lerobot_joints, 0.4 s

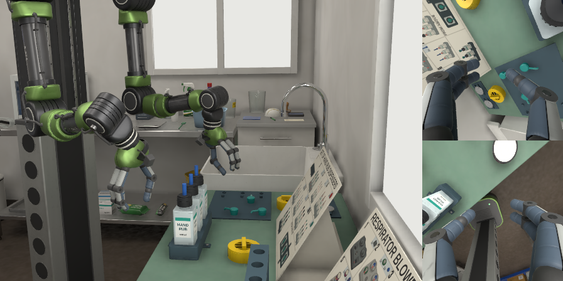R joints 18 -1 105 41 -104 95, 450 -270 223, 0 0 -100, -22 -98 0, 56, tips 0 -37 145, 12 36 146, -12 36 147. L joints -7 -6 106 -7 -111 -11, 471 184 195, 47 -7 -88, -83 29 -47, 42, tips 0 30 145, 12 -29 147, -12 -28 147. Torso joints 836. Base. Camera 1155 -1097 592, -49 85 -20, 87 50 -2
{"right_j1.pos": 18.4, "right_j2.pos": -1.1, "right_j3.pos": 105.0, "right_j4.pos": 41.1, "right_j5.pos": -104.1, "right_j6.pos": 94.6, "right_grip.pos": 44, "right_thumb_x.pos": 0.0, "right_thumb_y.pos": -37.2, "right_thumb_z.pos": 145.5, "right_index_x.pos": 11.5, "right_index_y.pos": 36.0, "right_index_z.pos": 146.5, "right_middle_x.pos": -11.5, "right_middle_y.pos": 35.8, "right_middle_z.pos": 146.5, "left_j1.pos": -6.9, "left_j2.pos": -5.6, "left_j3.pos": 106.0, "left_j4.pos": -6.7, "left_j5.pos": -111.0, "left_j6.pos": -11.0, "left_grip.pos": 33, "left_thumb_x.pos": 0.0, "left_thumb_y.pos": 30.2, "left_thumb_z.pos": 145.3, "left_index_x.pos": 11.5, "left_index_y.pos": -28.9, "left_index_z.pos": 146.8, "left_middle_x.pos": -11.5, "left_middle_y.pos": -28.5, "left_middle_z.pos": 146.8, "t1.pos": 835.9, "forward.pos": 0.0, "left.pos": 0.0, "turn_left.pos": 0.0}

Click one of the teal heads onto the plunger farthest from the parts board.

{"right_j1.pos": 18.4, "right_j2.pos": -1.1, "right_j3.pos": 104.9, "right_j4.pos": 41.1, "right_j5.pos": -104.1, "right_j6.pos": 94.7, "right_grip.pos": 45, "right_thumb_x.pos": 0.0, "right_thumb_y.pos": -37.0, "right_thumb_z.pos": 144.8, "right_index_x.pos": 11.5, "right_index_y.pos": 36.0, "right_index_z.pos": 146.7, "right_middle_x.pos": -11.5, "right_middle_y.pos": 36.1, "right_middle_z.pos": 146.4, "left_j1.pos": 0.6, "left_j2.pos": -5.3, "left_j3.pos": 101.3, "left_j4.pos": 15.0, "left_j5.pos": -107.0, "left_j6.pos": 26.5, "left_grip.pos": 33, "left_thumb_x.pos": 0.0, "left_thumb_y.pos": 30.5, "left_thumb_z.pos": 145.4, "left_index_x.pos": 11.5, "left_index_y.pos": -28.7, "left_index_z.pos": 146.9, "left_middle_x.pos": -11.5, "left_middle_y.pos": -28.8, "left_middle_z.pos": 146.9, "t1.pos": 835.9, "forward.pos": -0.1, "left.pos": 0.0, "turn_left.pos": 0.0}
